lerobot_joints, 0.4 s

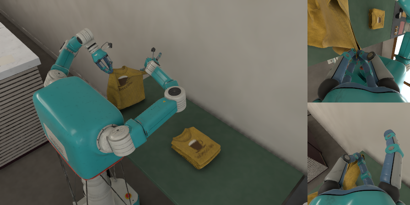R joints 96 23 -79 78 -131 28 15, 595 153 1064, 57 72 -39, 28 -62 -74, 0, tips 0 -5 124, 75 0 122, 0 3 127, -76 0 121. L joints 66 64 -12 137 112 -86 -135, 301 151 1140, 19 -61 -77, 63 -53 57, 0, tips 0 5 124, 9 0 126, 0 -8 126, -5 0 124. Torso joints 404. Base. Camera -302 -843 1929, 50 55 -67, 73 -68 -1
{"right_j1.pos": 95.8, "right_j2.pos": 23.0, "right_j3.pos": -78.8, "right_j4.pos": 77.6, "right_j5.pos": -130.5, "right_j6.pos": 27.9, "right_j7.pos": 14.7, "right_grip.pos": 0, "right_thumb_x.pos": 0.0, "right_thumb_y.pos": -5.1, "right_thumb_z.pos": 123.8, "right_index_x.pos": 75.3, "right_index_y.pos": 0.0, "right_index_z.pos": 121.7, "right_middle_x.pos": 0.0, "right_middle_y.pos": 3.1, "right_middle_z.pos": 126.7, "right_ring_x.pos": -75.8, "right_ring_y.pos": 0.0, "right_ring_z.pos": 121.2, "left_j1.pos": 66.2, "left_j2.pos": 64.4, "left_j3.pos": -11.6, "left_j4.pos": 137.3, "left_j5.pos": 112.1, "left_j6.pos": -86.4, "left_j7.pos": -135.0, "left_grip.pos": 0, "left_thumb_x.pos": 0.0, "left_thumb_y.pos": 5.2, "left_thumb_z.pos": 124.1, "left_index_x.pos": 9.0, "left_index_y.pos": 0.0, "left_index_z.pos": 126.3, "left_middle_x.pos": 0.0, "left_middle_y.pos": -7.5, "left_middle_z.pos": 126.0, "left_ring_x.pos": -5.1, "left_ring_y.pos": 0.0, "left_ring_z.pos": 124.4, "t1.pos": 404.0, "forward.pos": 0.0, "left.pos": 0.0, "turn_left.pos": 0.0}

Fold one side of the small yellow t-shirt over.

{"right_j1.pos": 95.1, "right_j2.pos": 27.2, "right_j3.pos": -86.6, "right_j4.pos": 77.6, "right_j5.pos": -120.3, "right_j6.pos": 23.6, "right_j7.pos": 7.0, "right_grip.pos": 0, "right_thumb_x.pos": 0.0, "right_thumb_y.pos": 21.8, "right_thumb_z.pos": 102.7, "right_index_x.pos": 75.9, "right_index_y.pos": 0.0, "right_index_z.pos": 121.5, "right_middle_x.pos": 0.0, "right_middle_y.pos": -38.9, "right_middle_z.pos": 89.9, "right_ring_x.pos": -75.9, "right_ring_y.pos": 0.0, "right_ring_z.pos": 121.8, "left_j1.pos": 72.6, "left_j2.pos": 53.3, "left_j3.pos": -29.1, "left_j4.pos": 134.8, "left_j5.pos": 100.3, "left_j6.pos": -86.1, "left_j7.pos": -129.5, "left_grip.pos": 0, "left_thumb_x.pos": 0.0, "left_thumb_y.pos": -23.0, "left_thumb_z.pos": 102.4, "left_index_x.pos": -31.3, "left_index_y.pos": 0.0, "left_index_z.pos": 88.7, "left_middle_x.pos": 0.0, "left_middle_y.pos": 32.2, "left_middle_z.pos": 90.1, "left_ring_x.pos": 30.3, "left_ring_y.pos": 0.0, "left_ring_z.pos": 89.7, "t1.pos": 405.8, "forward.pos": 0.2, "left.pos": 0.0, "turn_left.pos": 0.0}
